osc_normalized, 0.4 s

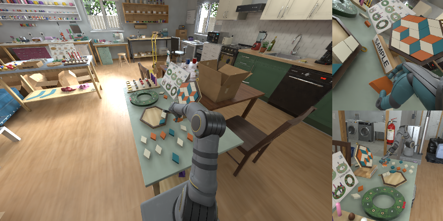R 564 -191 857, 2 1 -100, 59 -81 1, 21, tips 14 16 91, 14 61 92, 5 37 55. Base. Camera 28 134 1449, 72 -30 -63, -38 -93 1

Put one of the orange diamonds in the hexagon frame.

[0.357, 0.410, -0.002, 0.008, -0.018, -0.095, 0.85, 0.000, 0.000, 0.000, 0.000, 0.000, 0.000, 0.000, 0.000, 0.000, 0.000, 0.000, 0.000]
